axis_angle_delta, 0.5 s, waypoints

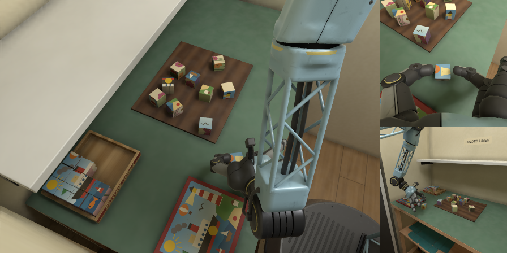R 553 100 59, 48 -59 -65, -76 -64 2, 41, tips 0 -33 157, 30 125 156, 0 31 160, -30 125 157. Camera 482 459 738, 29 -45 -84, -83 -56 1

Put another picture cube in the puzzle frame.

position: -0.1 0.0 -1.4; rotation: -0.12 -0.16 0.98 2.4; gripper: 4.1; thumb: 0.0 0.1 0.1; index: 0.0 0.0 0.0; middle: 0.0 0.0 0.0; ring: 0.0 0.0 0.0
